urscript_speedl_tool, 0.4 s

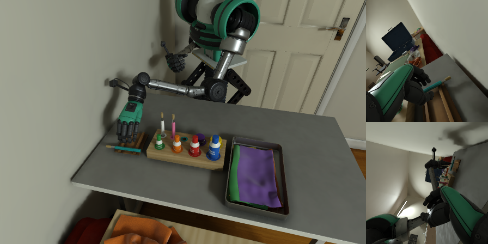R 5 434 1071, 69 -48 -54, -54 14 -83, 18, tips 15 30 125, 21 63 125, 4 63 125, -13 63 121, -28 66 110. L -213 570 637, -14 97 -20, 15 22 96, 23, tips 15 -28 125, 21 -66 126, 4 -66 125, -13 -66 121, -27 -69 109. Base. Camera 630, 1 61 79, 100 -1 0

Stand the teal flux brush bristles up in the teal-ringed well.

speedl(in_tool([0.000, 0.000, 0.000, 0.00, 0.00, 0.00]), a=5) # right
rq_move(207) # right
set_thumb([0.000, 0.000, 0.000]) # right
set_index([0.000, 0.000, 0.000]) # right
set_middle([0.000, 0.000, 0.000]) # right
set_ring([0.000, 0.000, 0.000]) # right
set_little([0.000, 0.000, 0.000]) # right
speedl(in_tool([0.005, -0.025, 0.038, -0.03, -0.07, 0.04]), a=5) # left
rq_move(194) # left
set_thumb([0.000, 0.000, 0.000]) # left
set_index([0.000, 0.000, 0.000]) # left
set_middle([0.000, 0.000, 0.000]) # left
set_ring([0.000, 0.000, 0.000]) # left
set_little([0.000, 0.000, 0.000]) # left
set_base([0.000, 0.000, 0.000])
